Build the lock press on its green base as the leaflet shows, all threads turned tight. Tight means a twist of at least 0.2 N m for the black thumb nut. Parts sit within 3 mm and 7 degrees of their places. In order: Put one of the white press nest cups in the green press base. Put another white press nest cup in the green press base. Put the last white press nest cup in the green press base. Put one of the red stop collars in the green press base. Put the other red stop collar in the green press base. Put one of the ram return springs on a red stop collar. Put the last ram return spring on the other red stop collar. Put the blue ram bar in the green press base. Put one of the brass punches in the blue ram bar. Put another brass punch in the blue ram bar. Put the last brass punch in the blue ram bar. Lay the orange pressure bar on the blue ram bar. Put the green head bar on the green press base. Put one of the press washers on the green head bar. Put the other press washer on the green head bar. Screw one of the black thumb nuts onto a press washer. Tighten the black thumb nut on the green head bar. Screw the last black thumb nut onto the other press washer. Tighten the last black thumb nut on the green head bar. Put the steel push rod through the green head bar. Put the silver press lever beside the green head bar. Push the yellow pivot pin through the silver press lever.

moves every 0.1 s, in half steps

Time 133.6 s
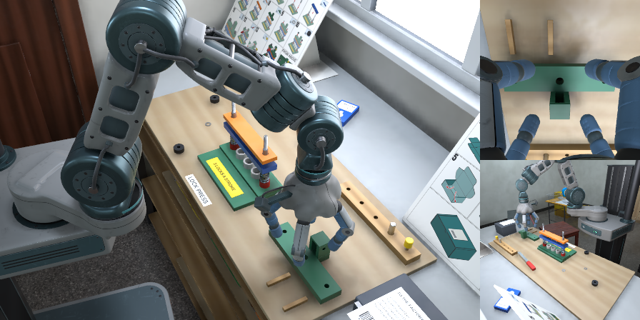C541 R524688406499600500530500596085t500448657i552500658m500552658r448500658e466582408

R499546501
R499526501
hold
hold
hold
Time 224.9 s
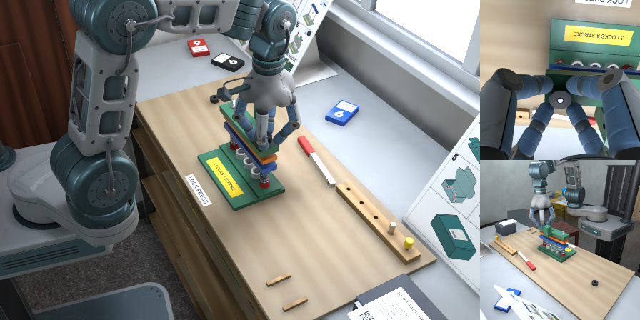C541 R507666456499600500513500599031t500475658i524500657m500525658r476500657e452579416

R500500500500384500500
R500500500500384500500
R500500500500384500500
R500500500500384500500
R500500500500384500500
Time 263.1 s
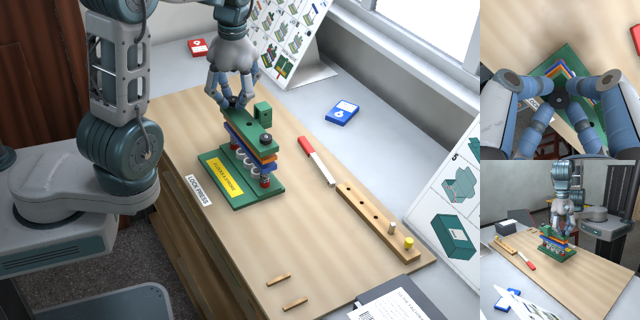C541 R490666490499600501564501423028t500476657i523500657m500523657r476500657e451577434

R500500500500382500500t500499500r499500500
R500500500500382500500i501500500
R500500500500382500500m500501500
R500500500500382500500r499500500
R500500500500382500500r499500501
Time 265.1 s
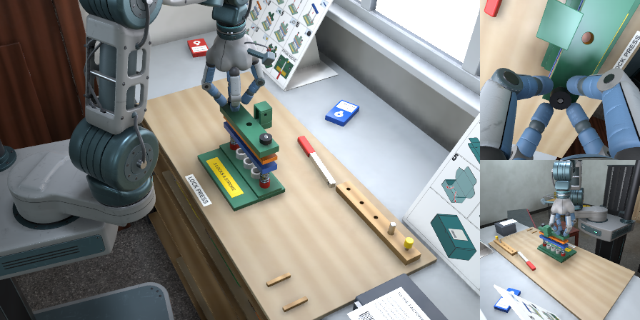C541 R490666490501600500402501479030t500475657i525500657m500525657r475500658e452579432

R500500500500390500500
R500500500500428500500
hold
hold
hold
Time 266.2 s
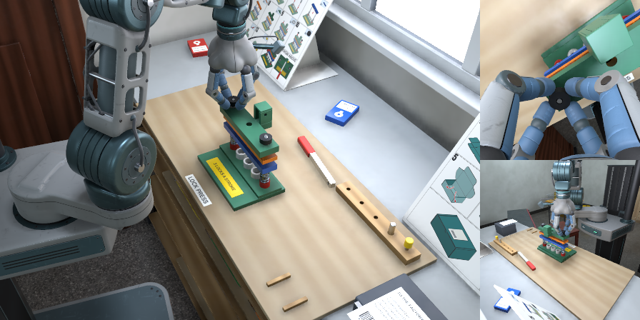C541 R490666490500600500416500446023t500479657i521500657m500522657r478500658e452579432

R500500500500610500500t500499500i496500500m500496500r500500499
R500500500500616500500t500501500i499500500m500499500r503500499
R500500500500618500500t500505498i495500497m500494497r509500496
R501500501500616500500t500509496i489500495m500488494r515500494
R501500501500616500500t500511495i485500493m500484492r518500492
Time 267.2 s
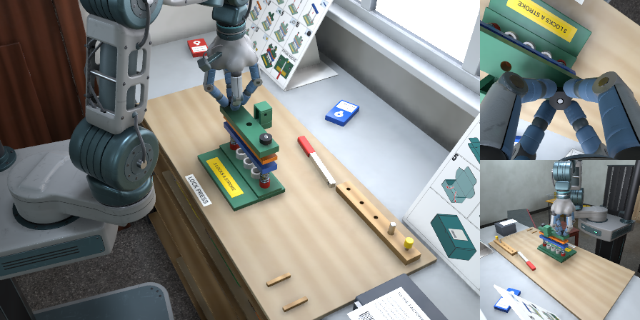C541 R490666490500600499491501600020t500481657i519500657m500520657r480500658e452579433

R503500500500616500500
R503498500500616500500
R503500500500616500500
R503500500500616500500
R503498500500618500500
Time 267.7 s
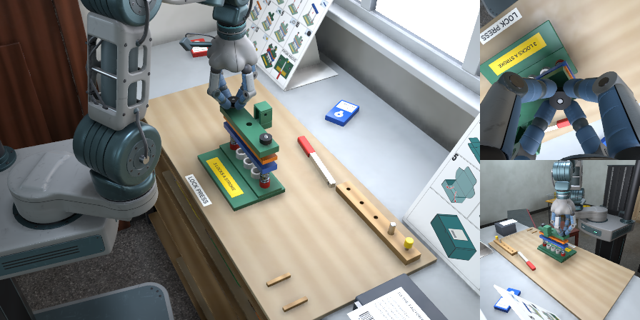C541 R490666490499600499581501558020t500481657i519500657m500520657r480500658e451578434

R503500500500618500500
R503500500500616500500
R501500499500616500500
R501500499500616500500e500500494
R503498497500616500500
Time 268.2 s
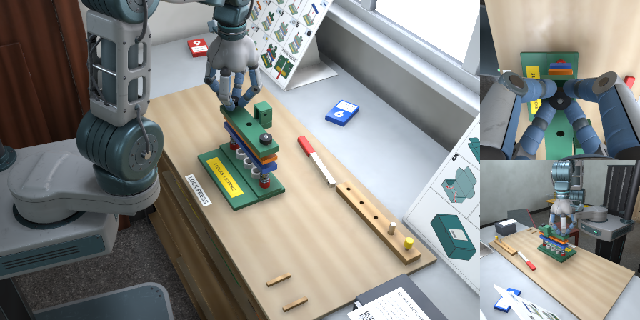C541 R490666490499600500591501459020t500481657i519500657m500520657r480500658e451578434

R503498497500616500500
R501500499500616500500
R501500499499616499500
R501500499499616499500
R501500499500618500500
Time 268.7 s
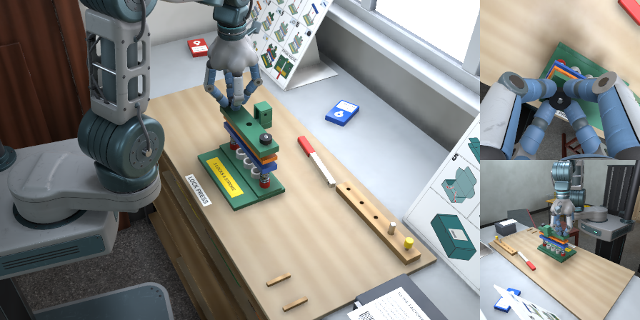C541 R490666490500600500511500401020t500481657i519500657m500520657r480500658e450577435

R500500497501610499500
R500500497500570500500
hold
R501500499500504500500
hold
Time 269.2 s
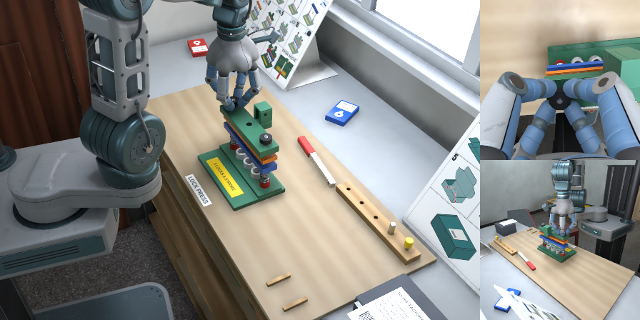C541 R490666490500600501460501409020t500481657i519500657m500520657r480500658e449577435

hold
R500500500499496501500t500505498i493500497m500492497r508500497
R500498500500484500500t500499500i501500500m500500501r501500500
R500500500500446500500t500498500i502500500m500502500r498500500
R500500497500408500500t500496500i504500500m500504500r496500500
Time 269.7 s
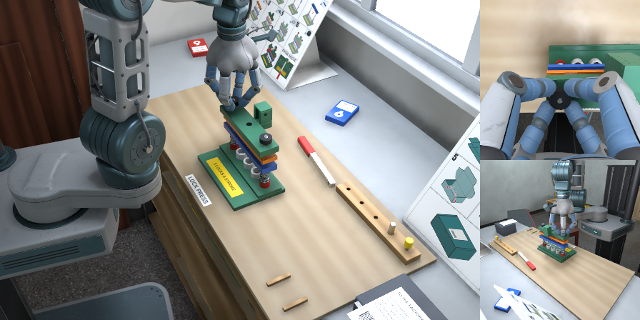C541 R490666490500600501475501403023t500479658i520500657m500522658r478500658e449577435

R501500499500388500500t500496500i504500500m500504499r496500499
R500500500500384500500m500502500e510504492
R499500501500384500500
R500500500500384500500
R500500500500384500500
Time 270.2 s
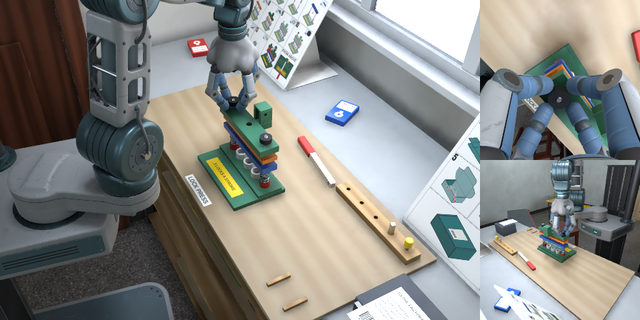C541 R490666490499600500569501428030t500475658i524500658m500525658r474500658e451578434

R500500500500384500500
R500500500500384500500i501500500
R500500500500384500500m500501500r501500500
R500500500500384500500
R500500500500384500500
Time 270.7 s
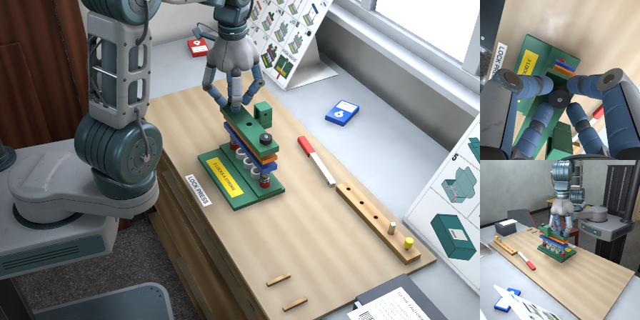C541 R490666490499600500597501524030t500475658i525500658m500525658r475500657e451578434

R500500500500384500500
R500500500500384500500
R500498500500384500500
R500500500500384500500
R500500500500384500500
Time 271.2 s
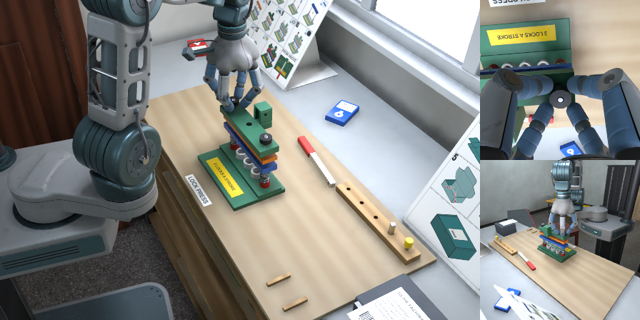C541 R490666490500600500529500596031t500475658i525500658m500525658r475500657e452578434

R500500500500384500500
R500500500500386500500
R500500500500386500500
R500500500500384500500
R500500500499384499500
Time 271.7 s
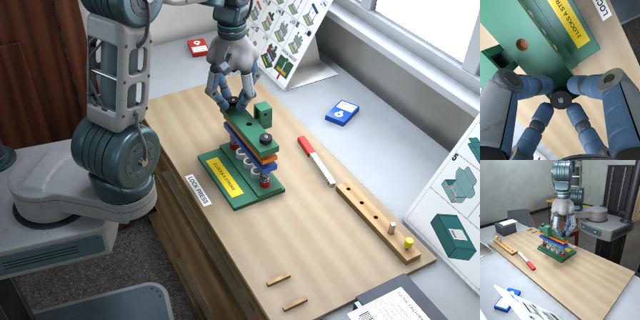C541 R490666490500600500432500573031t500475658i525500658m500525658r475500657e452579433

R500500500500384500500
R500500500500384500500
R499500499500384500500
R500498500501384499500e500506492
R500498500501384499500
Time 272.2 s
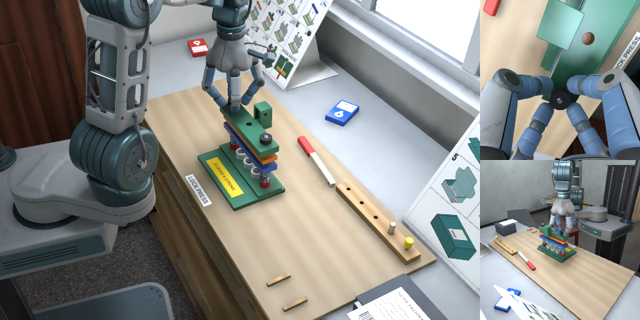C541 R490666490501600500402501478031t500475658i525500658m500525658r475500657e452579432

R499500499500392500500
R499500501500430500500
R501500501500472500500
hold
hold
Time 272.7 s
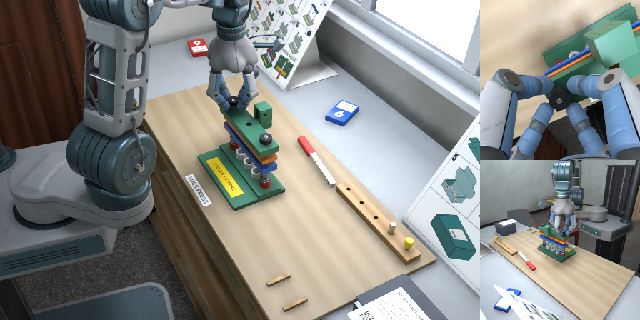C541 R490666490501600500426501432031t500475658i525500658m500525658r475500657e452580432

hold
hold
R500500500500504500500t500505500i495500500m500494500r505500500
R500500500500514500500
R500500500500552500500t500506500i495500500m500494500r505500500
R500500500500592500500t500506500i495500500m500499500r500500499
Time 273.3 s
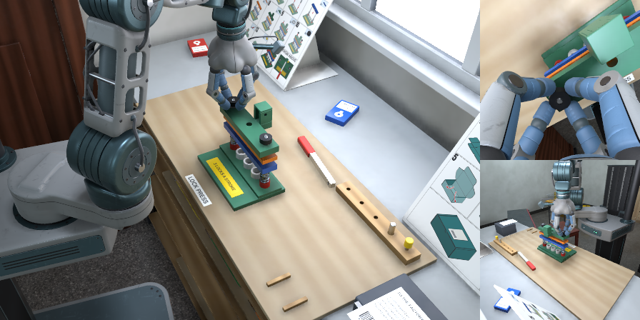C541 R490666490501600500416501445022t500480658i521500658m500521658r478500658e452580432

R500500500500612500500t500500499i495500500m500500499r500500499
R500502500500616500500t500503498i497500498m500494497r505500498
R500502500500616500500t500506496i491500495m500487494r511500496
R499500501500616500500t500510495i487500492m500482492r516500493
R500500500500616500500t500511495i485500492m500481491r516500492
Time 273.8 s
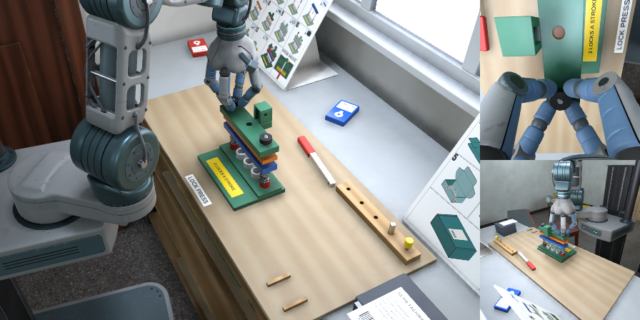C541 R490666490501600500410501543020t500482657i519500657m500521658r480500657e451579433

R500500500500616500500r516500493
R501500501500616500500m500483492e506504500
R501500501500616500500
R501500501500616500500r515500493
R501500501500618500500
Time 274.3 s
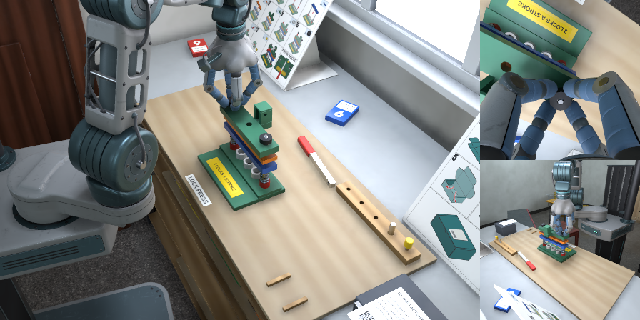C541 R490666490500600499491501600019t500482657i519500657m500521658r480500657e452579433

R501500501500618500500
R503500500500616500500
R503500500500616500500
R503500500500616500500
R503500500500616500500
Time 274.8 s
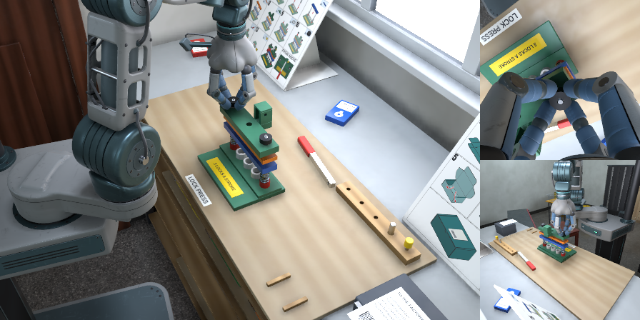C541 R490666490499600499582501558019t500482657i519500657m500520658r480500657e452578434

R503500500501618499500
R504500498501618499500
R504500498500616500500
R504500498500616500500
R503500497500618500500e498500496
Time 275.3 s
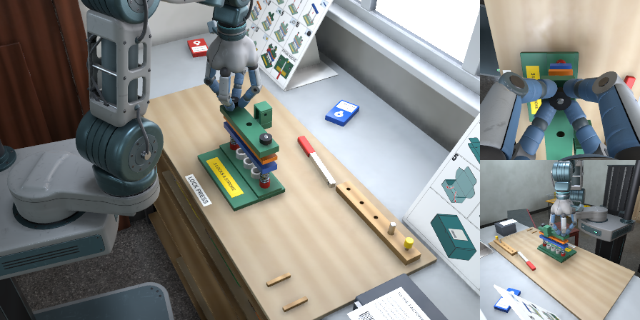C541 R490666490499600500591501459019t500482657i519500657m500520658r480500657e451578435

R503500497500618500500
R503500497500616500500
R503500497500616500500
R501500496501618499500
R501500496500618500500
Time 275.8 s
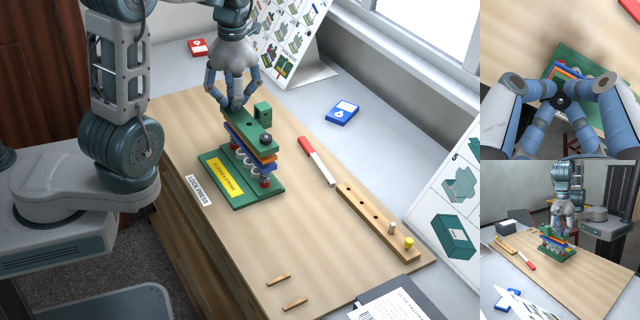C541 R490666490500600501510501401019t500482657i519500657m500520658r480500657e450577435

R500500497500610500500
R500500497499570499500
R500500497499528499500
hold
hold
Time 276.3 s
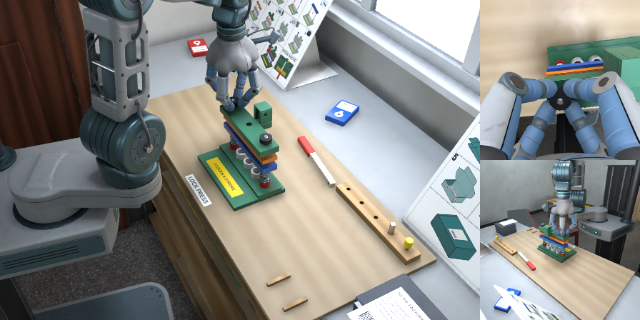C541 R490666490501600501458501409019t500482657i519500657m500520658r480500657e449577435

R500500497500494500500t500507497i488501495m500487494r512501495
R500500497500484500500t500502499i496500498m500495498r504500498
R500500497500446500500t500499500i501500500m500501500r499500500
R500500497499408501500t500497500i503500500m500503500r497500500
R500500497499388501500t500496500i504500500m500505500r496500500e512504492
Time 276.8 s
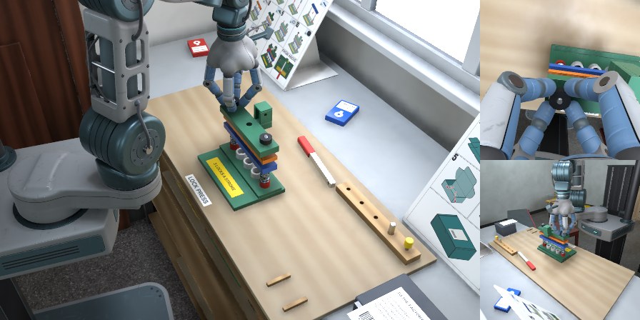C541 R490666490500600501492501400023t500479658i521500657m500522658r478500658e449577435

R500500500500384500500
R500500500501384499500
R500500500500384500500m500501500
R500500500500384500500t500499500i501500500
R500500500500384500500m500499500
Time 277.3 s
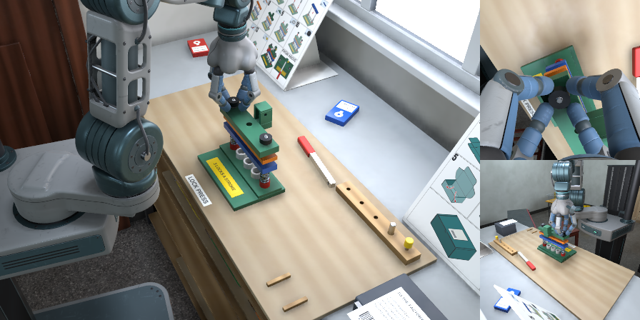C541 R490666490499600500582501443030t500476658i524500657m500526658r475500658e451578434

R500500500500382500500
R500500500500384500500
R500500500500384500500i501500500
R500500500500384500500
R500500500499384501500
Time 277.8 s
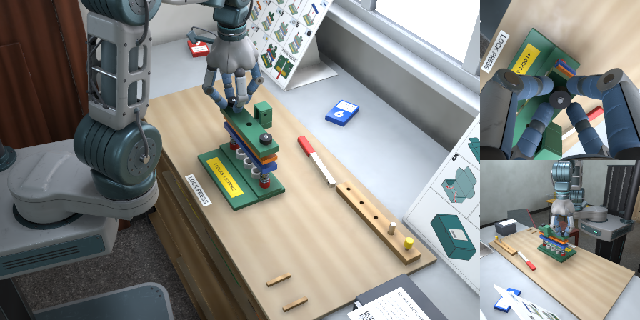C541 R490666490500600500591500542030t500476658i525500657m500525658r475500658e451578434

R500500500499384501500
R500500500500384500500
R500500500500384500500
R500500500500384500500
R500500500500384500500
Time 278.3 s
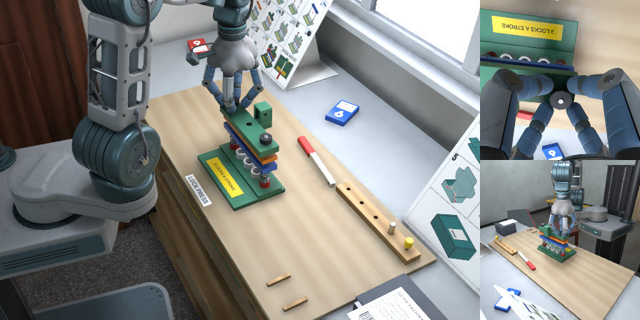C541 R490666490500600499509501600030t500476658i525500657m500525658r475500658e452579434

R500498500500384500500
R500498500500384500500
R500500500500384500500
R500500500500384500500
R500500500500384500500
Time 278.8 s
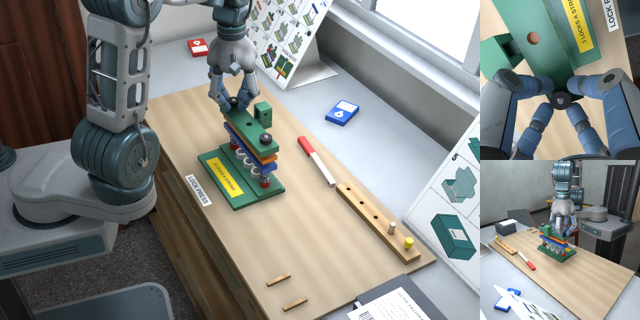C541 R490666490500600499419501558030t500476658i525500657m500525658r475500658e452579433

R500500500500384500500
R500500500500384500500
R500500500500384500500e501506493
R500500500500384500500
R499500499501392501500
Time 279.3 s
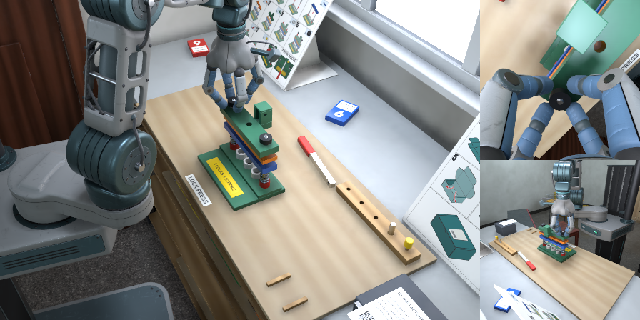C541 R490666490501600500409501459030t500476658i525500657m500525658r475500658e452580432

R500500500501430501500
hold
R500500500501496499500
R500500500
hold
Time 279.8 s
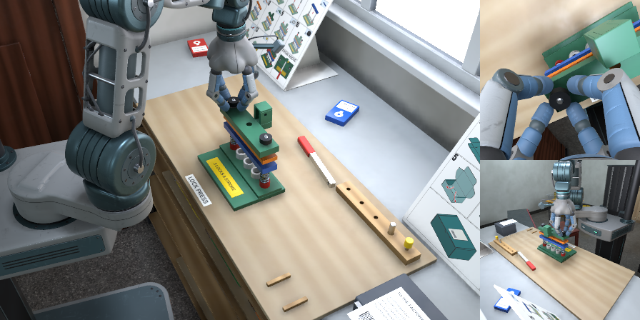C541 R490666490501600501426501433030t500476658i525500657m500525658r475500658e452580432

R500500500500504500500t500505500i495500500m500494500r506500500
R500500500500506500500
R500500500500532500500t500505500i495500500m500494499r506500500
R500500500500572500500t500503500i495500500m500498499r501500499
R500500500500604500500t500500499i495500500m500499499r500500499
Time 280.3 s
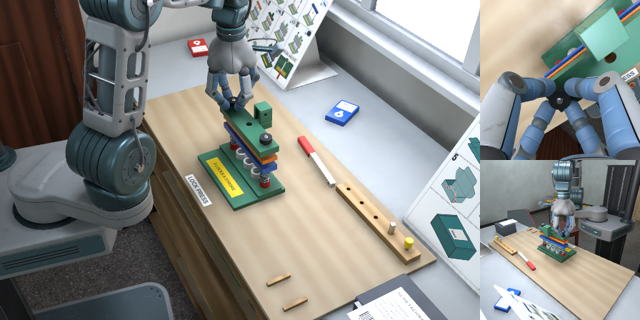C541 R490666490501600501411501454022t500480658i520500658m500521658r479500658e452579432

R500500500500614500500t500504498i496500498m500493497r507500497
R500500500499616501500t500507496i491500495m500487494r513500494
R501500501499616501500t500511495i486500492m500482491r519500492
R501500501500616500500
R500498500500616500500m500482492r517500492
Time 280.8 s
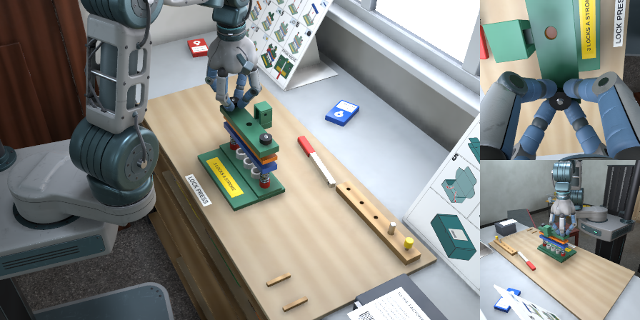C541 R490666490501600499415501552019t500482657i519500657m500520658r480500658e452579433

R500498500500616500500i486500492
R501500501500616500500m500483492e503504500
R501500501500616500500
R503498500500616500500
R503500500500618500500
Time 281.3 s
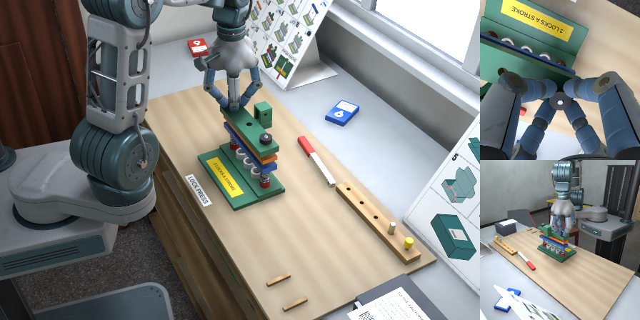C541 R490666490500600499502501600019t500481657i519500657m500520658r480500658e452579433

R503500500500618500500
R503498500500616500500
R503498500500616500500
R503500500500616500500
R503500500500616500500
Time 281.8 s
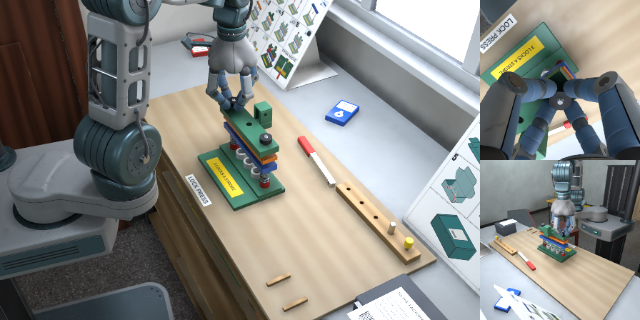C541 R490667490499600500587501549019t500481657i519500657m500520658r480500658e451578434

R503498500500616500500
R501498499500618500500e501500496
R501500499500618500500
R503500497501616499500
R501500499500616500500
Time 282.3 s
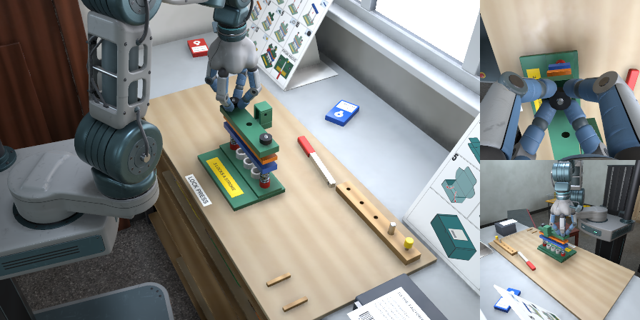C541 R490667490499600500586501449019t500481657i519500657m500520658r480500658e451578434

R501498499500616500500
R501498499500616500500
R501500499501616499500
R501500499501616499500
R501498499500616500500
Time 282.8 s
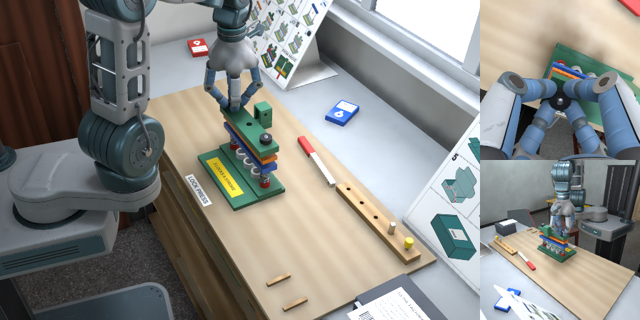C541 R490667490500600501500501400019t500481657i519500657m500520658r480500658e450577435

R501500499500592500500e500500500
R501500499500548500500
hold
hold
hold
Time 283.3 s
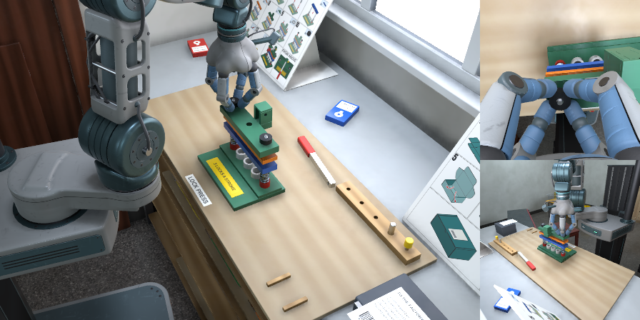C541 R490667490500600501459501409019t500481657i519500657m500520658r480500658e450577435

R500498497500496500500t500505498i493500497m500491496r509500496
R501498499500486500500t500501500i501500500m500501500r501500500
R500500500500448500500t500498500i502500500m500502500r498500500
R499500499500408500500t500496500i504500500m500504500r496500500
R499500499500386500500
